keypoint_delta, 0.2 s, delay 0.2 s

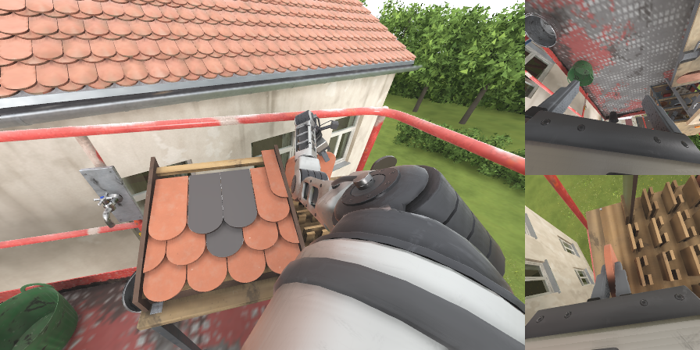R 271 399 646, 57 82 12, 20 0 -98, 10. L -515 190 -232, -38 93 -2, -27 -14 -95, 110. Base. Head -53 37. Camera 591, 0 61 80, 100 0 0

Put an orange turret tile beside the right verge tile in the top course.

R500443499502501491498501510 L500500500 B500500500 E501500
